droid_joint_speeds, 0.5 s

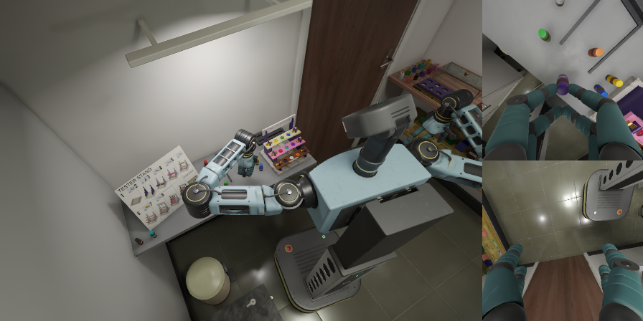R joints 107 133 -83 139 -83 112 97, 193 -451 215, 0 0 -100, 2 100 0, 112, tips 19 -66 131, 19 66 131, -19 66 131, -19 -66 131. L joints 102 79 -106 131 -92 86 15, 359 285 130, 0 2 -100, 81 -59 -1, 11, tips 19 14 130, 19 -14 130, -19 -7 128, -19 7 128. Torso joints 662. Base. Camera -241 421 1061, 58 -11 -81, -29 -95 -8

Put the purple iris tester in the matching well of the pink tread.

[0.00, 0.00, 0.00, 0.00, 0.00, 0.00, 0.00, 0.00, 0.000, 0.000, 0.000, 0.000, 0.000, 0.000, 0.000, 0.000, 0.000, 0.000, 0.000, 0.000, 0.04, -1.02, 0.16, -0.39, 0.24, -0.02, -0.56, 1.00, 0.000, -0.003, -0.002, 0.002, 0.006, -0.002, 0.000, 0.005, -0.002, 0.000, -0.006, -0.002, -0.001, 0.000, 0.000, 0.000]
